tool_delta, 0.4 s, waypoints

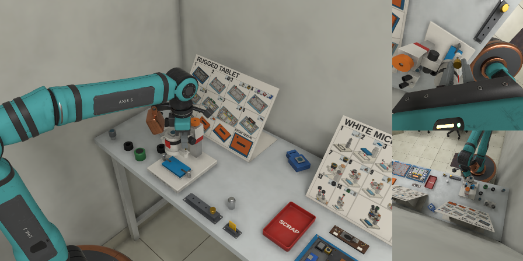R -61 755 892, 1 100 1, 0 1 -100, 19. Base. Camera 934, -2 62 78, 100 3 0

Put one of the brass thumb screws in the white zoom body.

R500500502500500500497 B501500500
